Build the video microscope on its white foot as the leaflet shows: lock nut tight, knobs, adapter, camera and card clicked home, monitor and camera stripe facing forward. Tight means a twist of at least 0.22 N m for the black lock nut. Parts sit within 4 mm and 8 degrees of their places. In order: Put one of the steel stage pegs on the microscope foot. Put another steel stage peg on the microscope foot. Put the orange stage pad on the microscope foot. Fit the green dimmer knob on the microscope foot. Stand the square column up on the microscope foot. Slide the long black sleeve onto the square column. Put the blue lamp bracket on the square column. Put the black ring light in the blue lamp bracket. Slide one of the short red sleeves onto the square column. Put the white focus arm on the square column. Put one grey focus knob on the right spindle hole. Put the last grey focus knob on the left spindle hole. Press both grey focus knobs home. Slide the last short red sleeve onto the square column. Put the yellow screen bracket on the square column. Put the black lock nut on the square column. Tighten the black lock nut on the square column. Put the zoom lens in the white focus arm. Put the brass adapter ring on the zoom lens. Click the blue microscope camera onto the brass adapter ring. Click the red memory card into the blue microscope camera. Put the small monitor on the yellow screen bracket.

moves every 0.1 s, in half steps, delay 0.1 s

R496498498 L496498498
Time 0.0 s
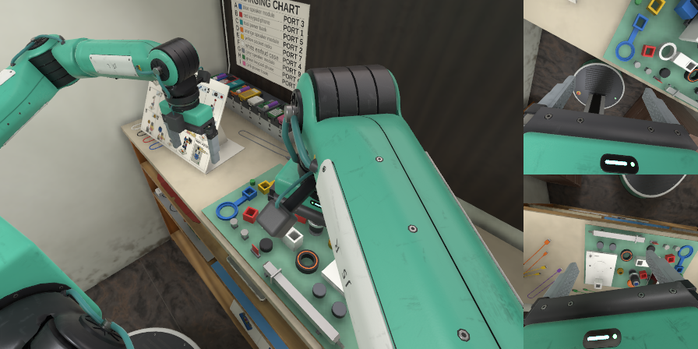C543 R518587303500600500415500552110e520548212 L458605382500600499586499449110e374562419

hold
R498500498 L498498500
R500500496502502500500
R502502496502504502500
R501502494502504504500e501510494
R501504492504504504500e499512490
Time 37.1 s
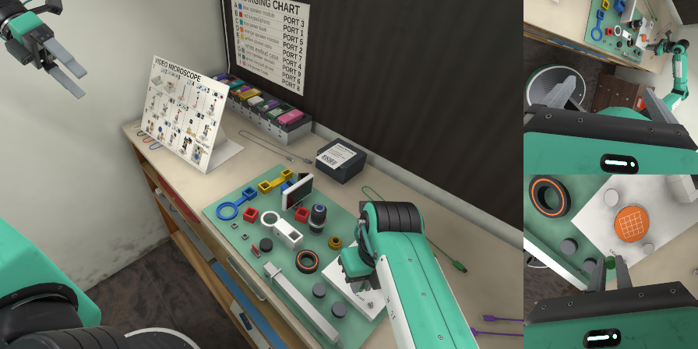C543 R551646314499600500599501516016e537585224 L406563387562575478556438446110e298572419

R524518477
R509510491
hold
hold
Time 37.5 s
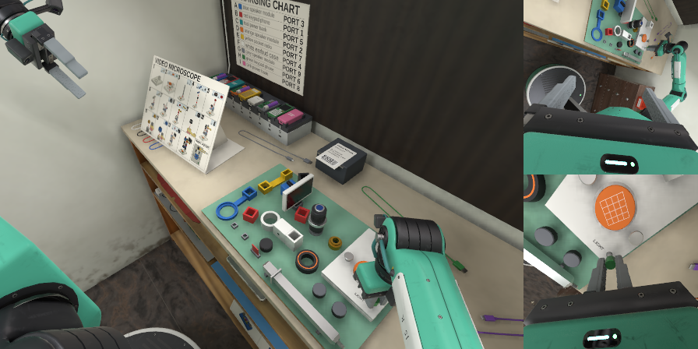C543 R556649310500600500599500516016e535587220 L407563387562575478556438446110e298572419

hold
hold
R496498500
R494498501
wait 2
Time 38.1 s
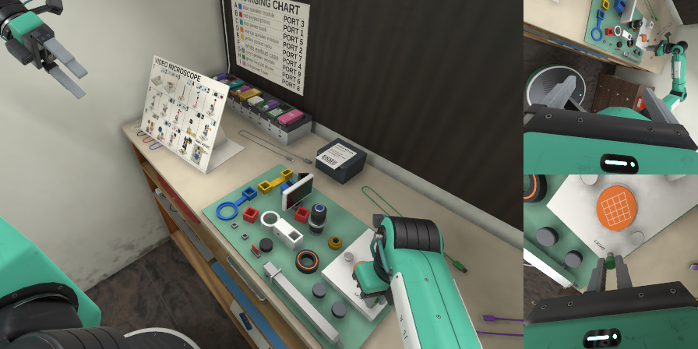C543 R555649310500600500599500516016e535587220 L406563387562575478556438446110e298572419

hold
R498500498
R498504498
R498506498
R498506498
R498506498
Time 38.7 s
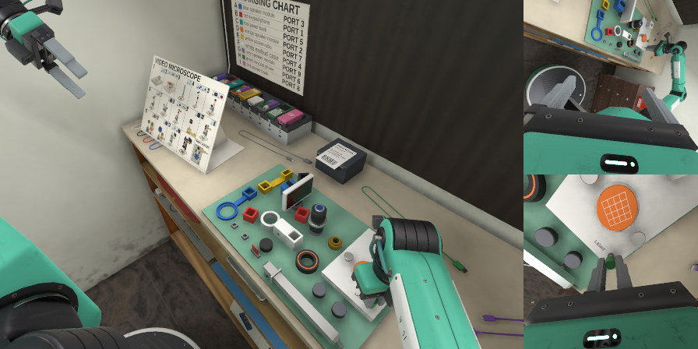C543 R555650310500600500599500516016e535587220 L406563387562575478556438446110e298572419

R498508500
R498510498
R498510498
R498506498
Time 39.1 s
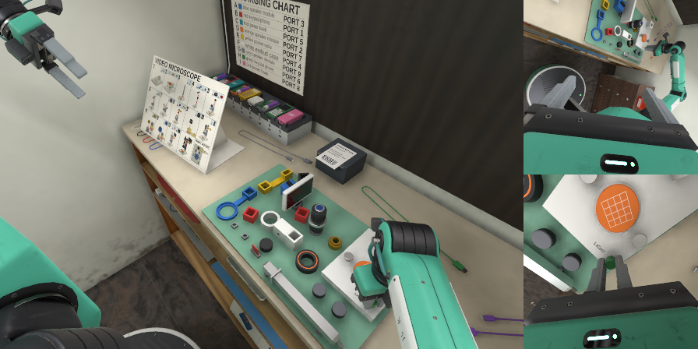C543 R555652310500600500599500516016e536587220 L406563387562575478556438446110e298572419

R498504498
hold
R498504498500500502500
hold
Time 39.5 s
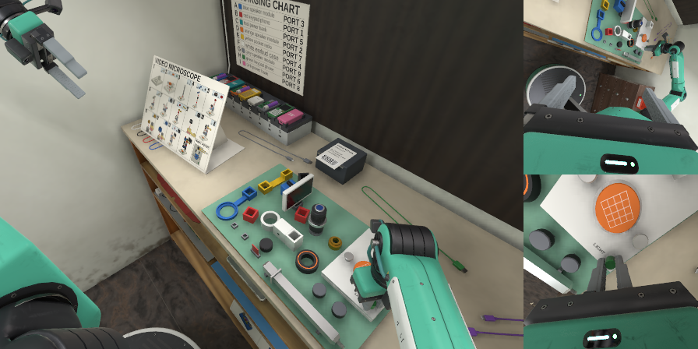C543 R555653310500600500599500516016e536587220 L406563387562575478556438446110e298572419

hold
R498508498
R498512498
R498518498
R498520498
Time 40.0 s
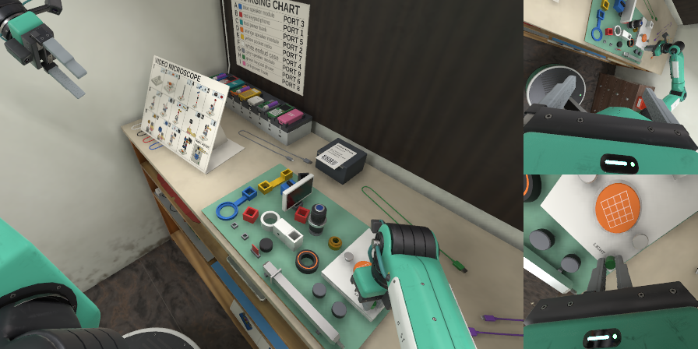C543 R555653310499600500599501516016e536587220 L406563387562575478556438446110e298572419

R498520498
R498518498
R498504498
R498492496
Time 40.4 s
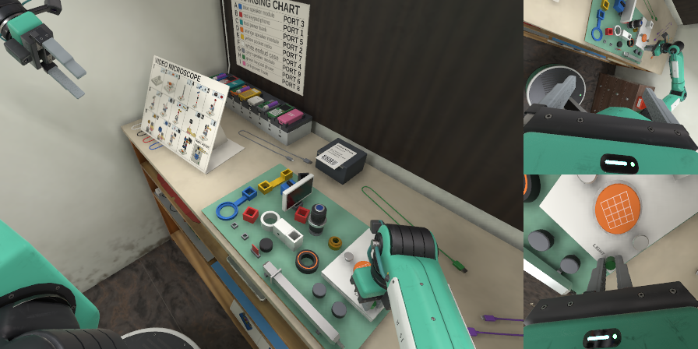C543 R555654310500600500599500516016e536587220 L406563387562575478556438446110e298572419

R498488498
R498488498
hold
hold
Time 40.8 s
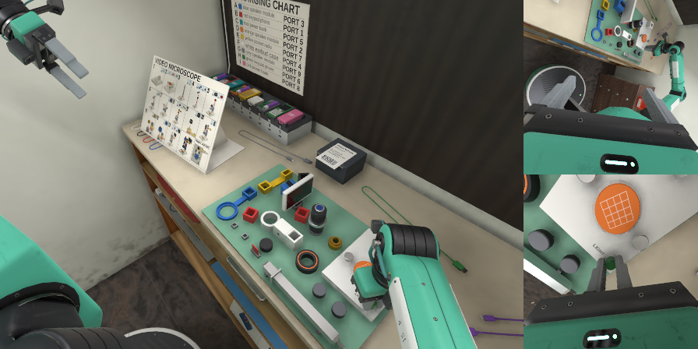C543 R555654310499600500599501516016e536588220 L407563387562575478556438446110e298572419

hold
R496494498500500500515
R498498498
hold
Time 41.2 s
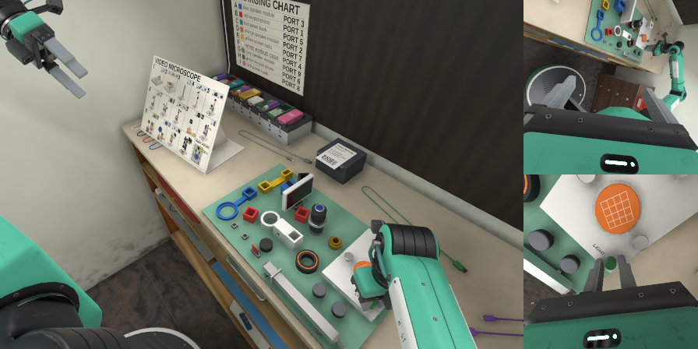C543 R555654310499600500599501516031e536588220 L407563387562575478556438446110e298572419

R498496500
R498480500
R494464499502498502500
R468460501513486511500
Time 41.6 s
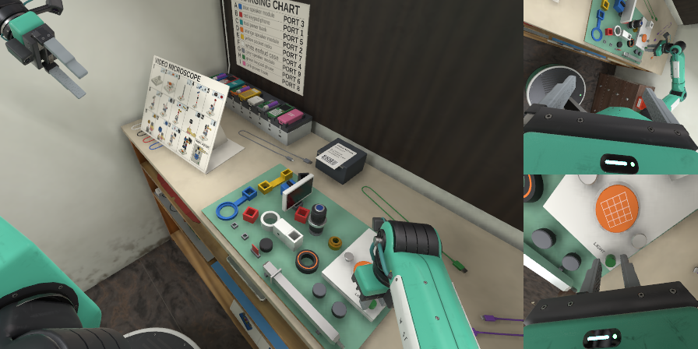C543 R555651310499600500599501516031e536587220 L407563387562575478556438446110e298572419

R438464504528474519497
R406478508541464526500
R384488508551458529500e455546434
R382498508555460527500e449556433
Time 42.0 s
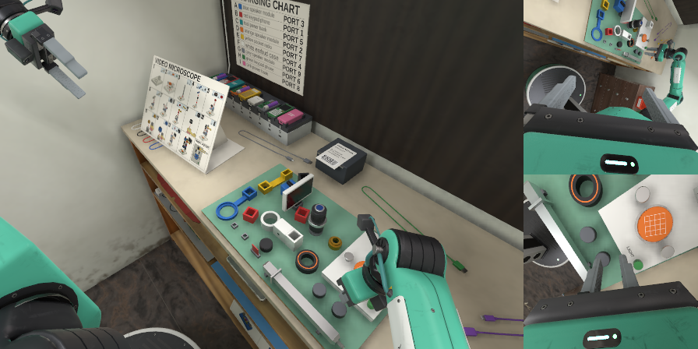C543 R540645312481596522592509539028e531591211 L406563387562575478556438446110e298572419

R392504509552466521500
R416512507544472516500
R446520503533480511500
R472514503519490506500
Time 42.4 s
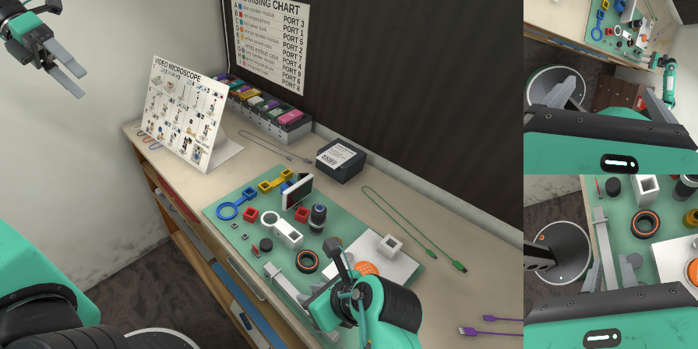C543 R520647314461580547579502562028e520601198 L406563387562575478556438446110e298572419

R490504499506498503500
hold
hold
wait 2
R498500498
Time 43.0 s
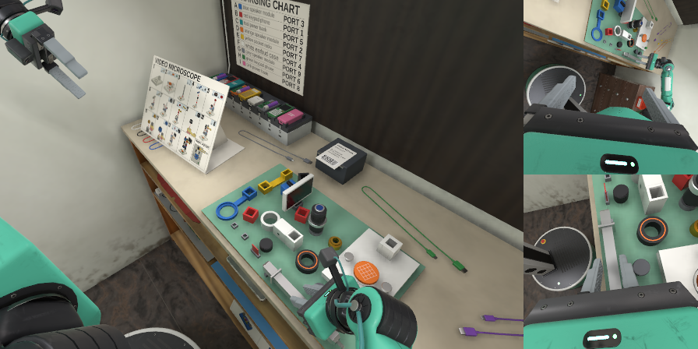C543 R518648314459576550577500564028e518603196 L406563387562575478556438446110e298572419

hold
hold
hold
R500508498
R500518498500498498500
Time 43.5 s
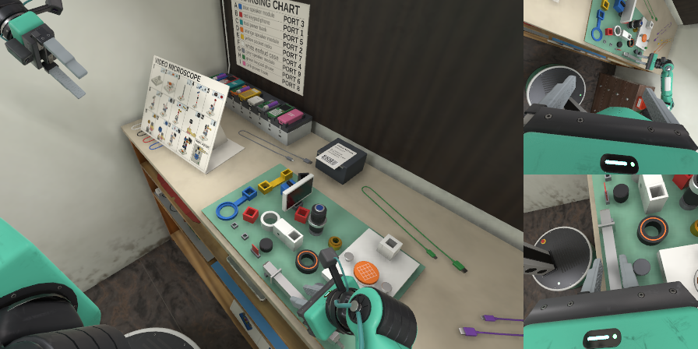C543 R518648314459576550577500564028e518603196 L406563387562575478556438446110e298572419

R498526498e509480505
R498530500e511474507
R498526500e509482505
R498520498e506484503
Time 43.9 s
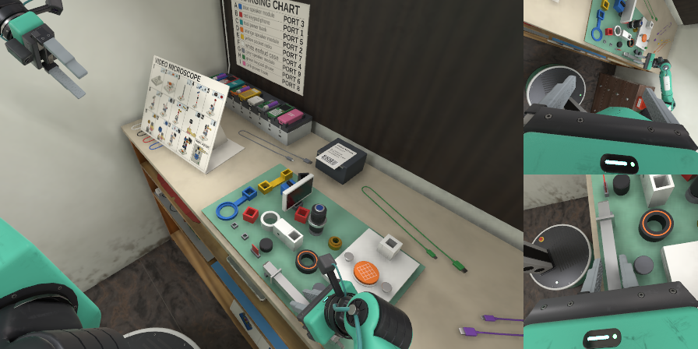C543 R518654314459577549577500564028e519600197 L406563387562575478556438446110e298572419

R498512498
R498504500500500500472
hold
hold
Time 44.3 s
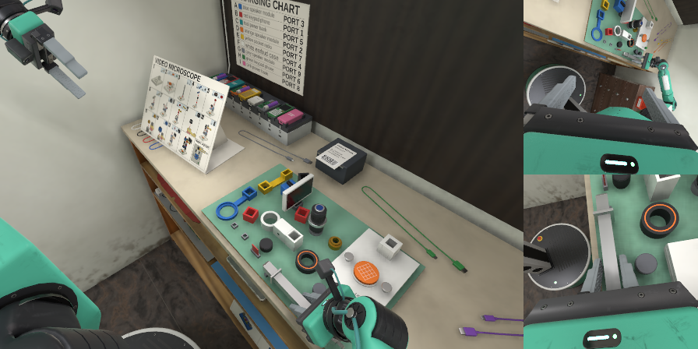C543 R518658314459577549577500564022e520598198 L406563387562575478556438446110e298572419

hold
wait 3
R498490498
R500476500
R507450505
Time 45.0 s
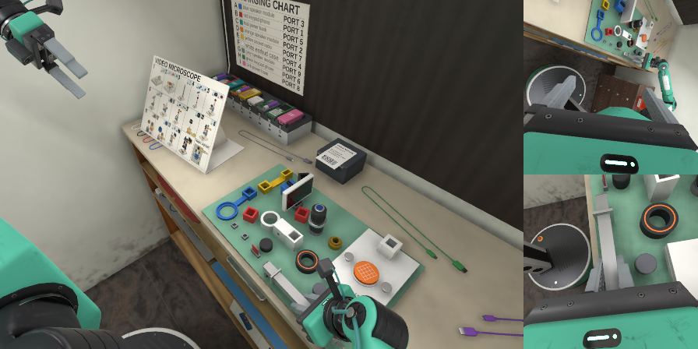C543 R518656314459577549577500564020e520598197 L407563387562575478556438446110e298572419

R519428510
R541422524503496492500
R560426536510490481500
R564442540516480460500
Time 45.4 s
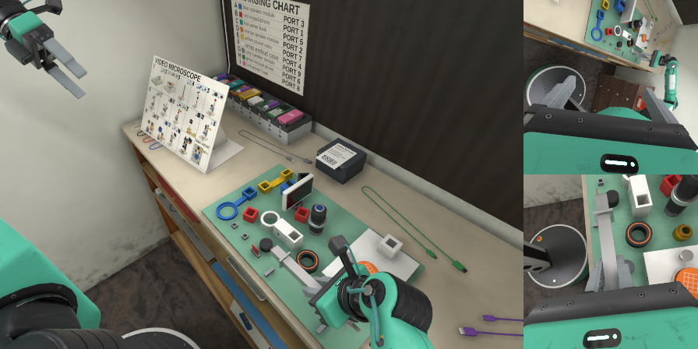C543 R525642318461578550575495566020e522597199 L406563387562575478556438446110e298572419

R560458534520472442500
R558464532521468433500e512498517
R560464532517466434500e514498519
R562464532511466433500
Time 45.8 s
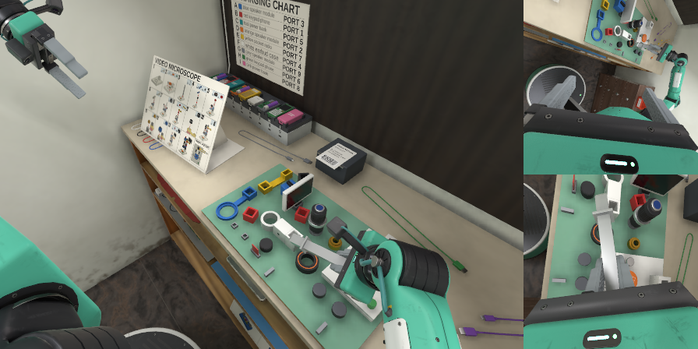C543 R539633325485582555549458577020e526595205 L406563387562575478556438446110e298572419

R562464534507466429500
R558464532501464430500
R557462530497466430500
R560462532493466430500
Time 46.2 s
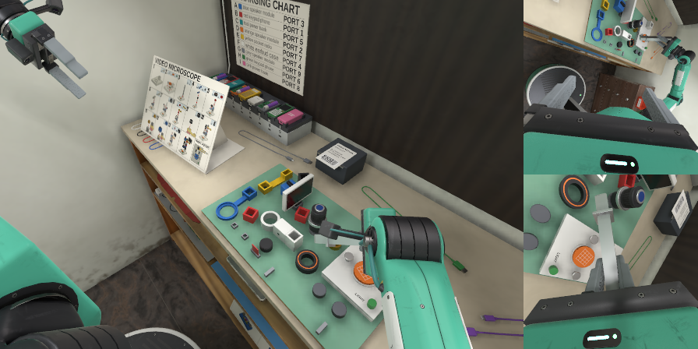C543 R553625333513582556499443582020e530592210 L407563387562575478556438446110e298572419

R560462532487466431500
R559462530483470431500
R559466528479472434500
R553472527478476440500
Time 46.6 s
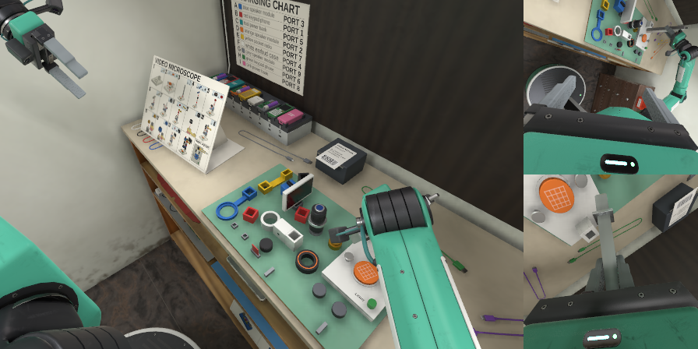C543 R567618340541574554454466582020e534587217 L407563387562575478556438446110e298572419

R543480524479480450500
R530494515482486464500
R517504506487492475500
R504504502495496488500
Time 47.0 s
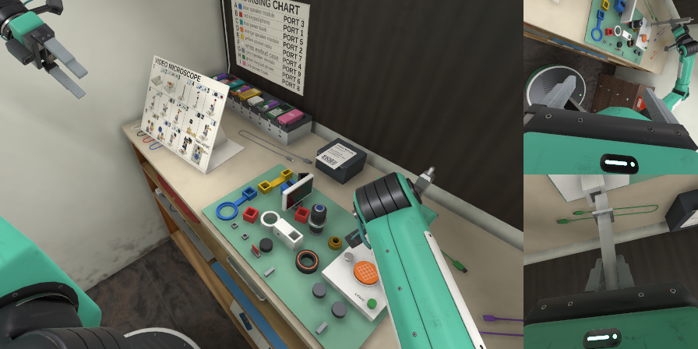C543 R576615344557566549437497577020e537584224 L407563387562575478556438446110e298572419

R498500498500498496500
hold
hold
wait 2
R496496500
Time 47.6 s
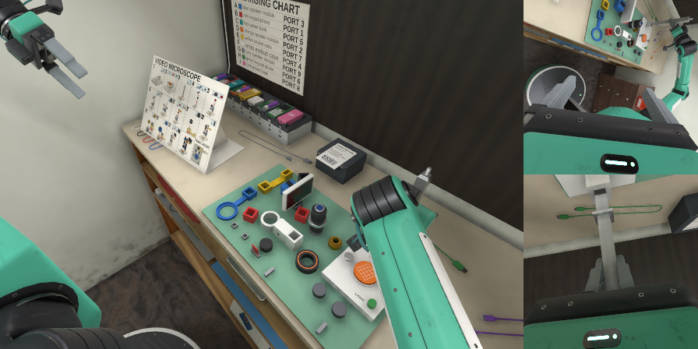C543 R577616344559564549436500577020e538585224 L406563387562575478556438446110e298572419

hold
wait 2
R498498498
R500502496498500498500
R500504496
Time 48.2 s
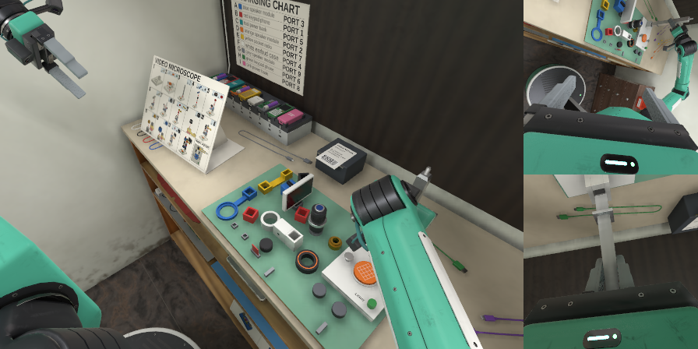C543 R577616345559564549436500577020e538585225 L407563387562575478556438446110e298572419

R498504498500500500500
R498504498
R498508498
R498520498
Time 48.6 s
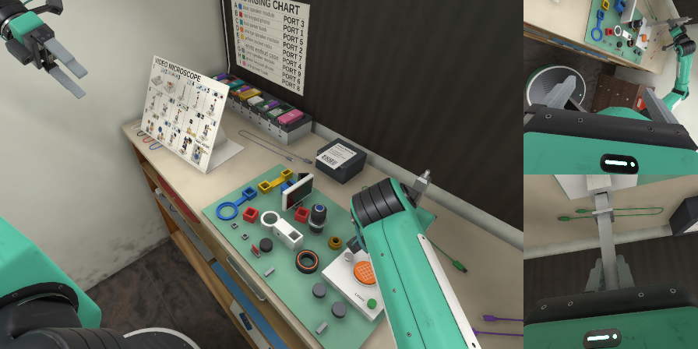C543 R577618344559565549436501577020e538585225 L407563387562575478556438446110e298572419

R498534498
R498532498
R498520498
R498512498
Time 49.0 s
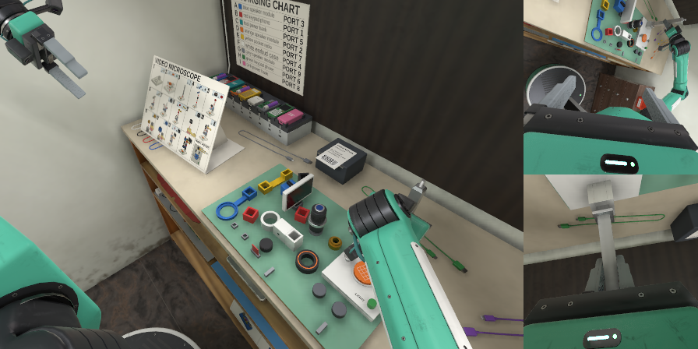C543 R577625344559565549436500577020e538586225 L406563387562575478556438446110e298572419

R498506498
hold
R498498498
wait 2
R498500498500500500514
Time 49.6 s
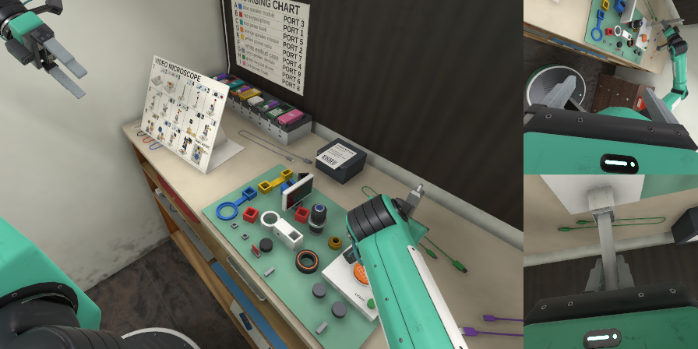C543 R577627344559564549436500577020e538586225 L406563387562575478556438446110e298572419

hold
hold
hold
hold
R496494498
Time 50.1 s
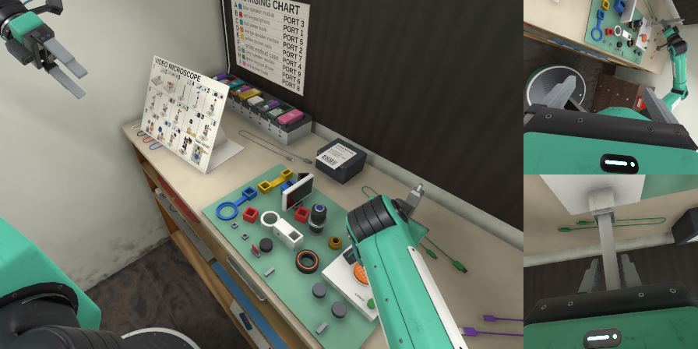C543 R577627344559564549436500577034e538586225 L406563387562575478556438446110e298572419

R489488491
R480478482
R474470479
R471468477
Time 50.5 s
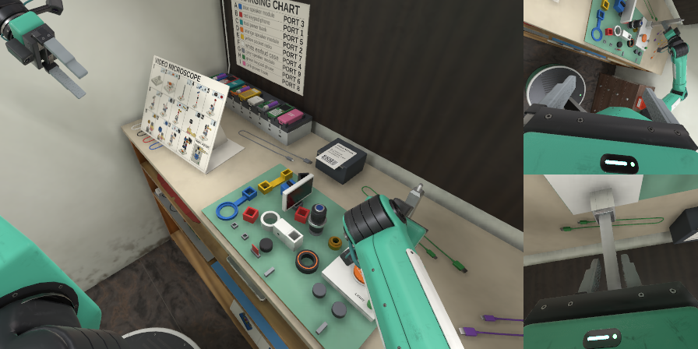C543 R574624342559564549436500577034e537586223 L407563387562575478556438446110e298572419

R470472485505508506500
R468476501514522515500
R464482522524536522500e516476539 Le502500500
R462486542531548527500
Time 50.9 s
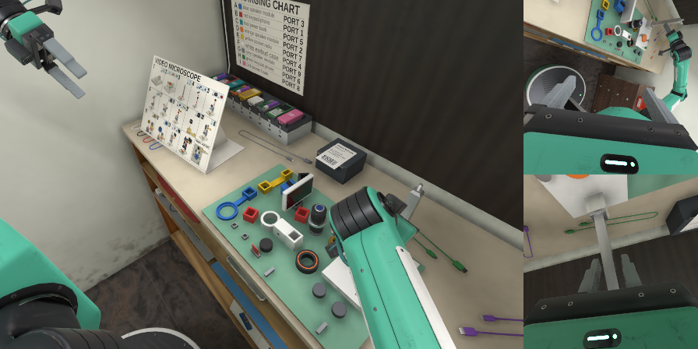C543 R568619341559565547445490583034e536586221 L406563386562575478556438446110e298572419

R463488554535552531500
R463496556537554530500
R463496556537554528500
R466496558539554528500
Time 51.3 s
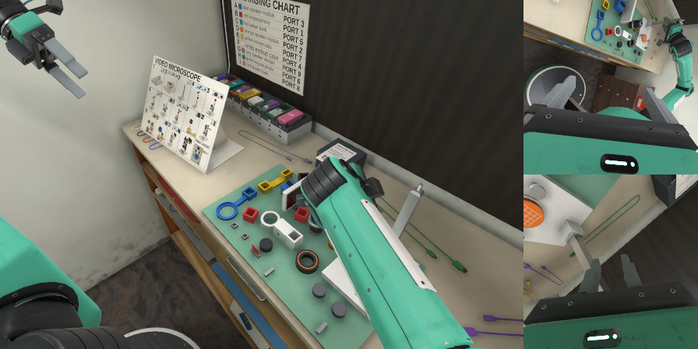C543 R560617353563567540487458590034e541579236 L406563387562575478556438446110e298572419

R468498558539556526507
R466498560539556526500
R466496560541556524500e504484596
R466496558540556522500e501488588
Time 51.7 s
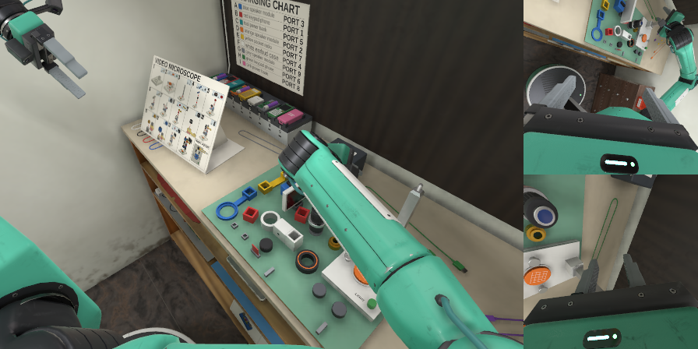C543 R553617366565569533533435569041e545575257 L406563387562575478556438446110e298572419

R466496558540556522500e495494593
R466496558542556522500
R466496558542556518500
R466498558542556518500
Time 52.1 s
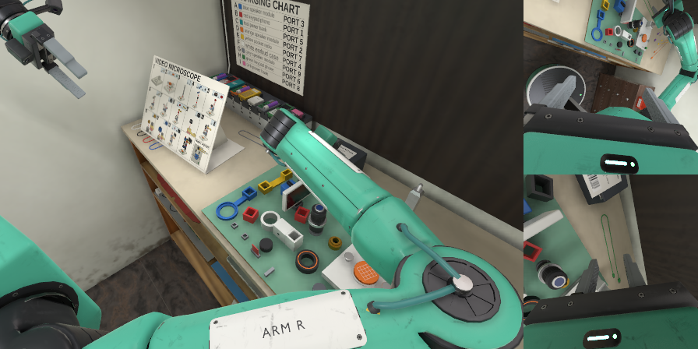C543 R546617380567570527565428525041e544573276 L406563387562575478556438446110e298572419

R468498558542556516500
R468498558542556516500
R468504558544556514500
R469514555543558512500e470518581
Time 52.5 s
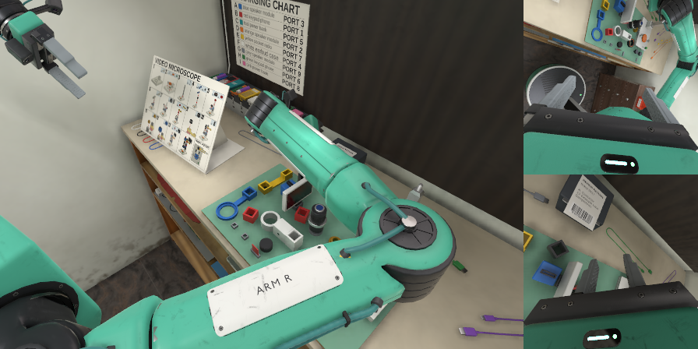C543 R539617393568571520573438472041e540576295 L406563387562575478556438446110e298572419

R473526549543556512500e471526571
R476540541543556510500
R483554526543558508500
R489562515545558507500
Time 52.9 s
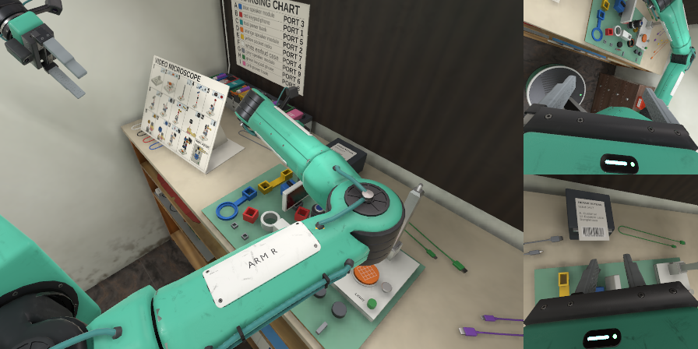C543 R533624404569571512554460426041e534582311 L406563387562575478556438446110e298572419

R495564507543554506500e486542524
R498560500541552504500e486526522
R498550496535544505500e489528515
R500540496526534503500e493524509
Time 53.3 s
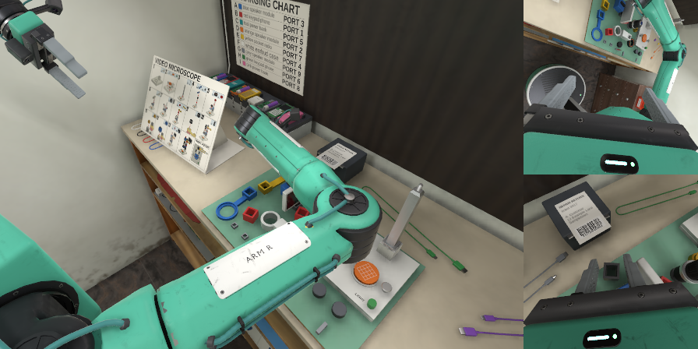C543 R532638405570571505518489402041e531592317 L406563387562575478556438446110e298572419

R502526496516522500500e495512507
R502508498508508499500e497498506
Re500500500
hold
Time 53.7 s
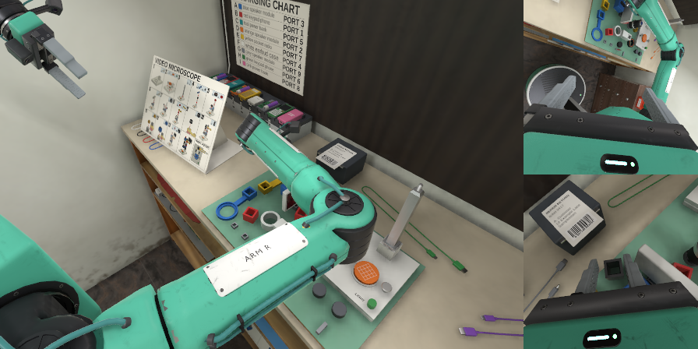C543 R532643405571571504505500400041e530594318 L406563387562575478556438446110e298572419

hold
R500508496
R500516496498500502500
R500520496
